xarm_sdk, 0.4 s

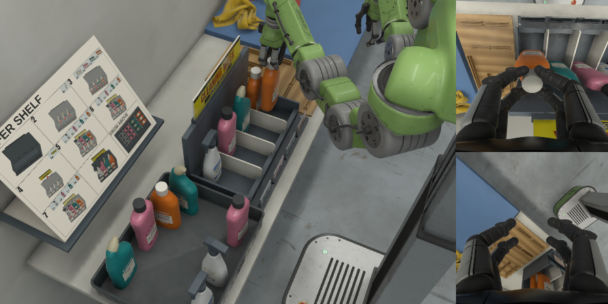R 250 -539 211, 0 0 -100, -70 71 0, 50, tips 18 -33 146, 18 33 147, -18 33 147, -18 -33 146. L 480 -237 250, 0 0 -100, 0 100 0, 7, tips 20 10 146, 18 -13 146, -18 -9 145, -18 10 145. Base. Camera 105 874 1311, 26 -55 -79, -90 -43 0
right.set_servo_cartesian([250.4, -538.6, 211.0, 180.0, -0.2, -135.3])
right.set_gripper_position(337)
right.move_thumb(18.5, -32.8, 146.1)
right.move_index(18.4, 33.1, 146.6)
right.move_middle(-18.4, 33.2, 146.6)
right.move_ring(-18.4, -33.1, 146.3)
left.set_servo_cartesian([480.2, -236.8, 249.6, 179.9, -0.3, 179.9])
left.set_gripper_position(47)
left.move_thumb(19.9, 10.4, 145.9)
left.move_index(18.4, -12.7, 146.0)
left.move_middle(-18.4, -8.8, 145.4)
left.move_ring(-18.4, 9.5, 145.1)
base.move(0.0, 0.0, 0.0)

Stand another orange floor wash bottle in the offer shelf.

right.set_servo_cartesian([250.2, -538.5, 210.9, 179.9, -0.2, -135.4])
right.move_thumb(18.5, -32.9, 146.1)
right.move_index(18.4, 33.3, 146.5)
right.move_middle(-18.4, 33.4, 146.5)
right.move_ring(-18.4, -33.2, 146.2)
left.set_servo_cartesian([487.1, -235.5, 198.4, 180.3, 0.2, 179.4])
left.set_gripper_position(0)
left.move_thumb(18.1, -1.5, 140.1)
left.move_index(18.4, 5.4, 138.0)
left.move_middle(-18.4, 6.3, 138.3)
left.move_ring(-18.4, -5.5, 138.1)
base.move(0.0, 0.1, 0.0)
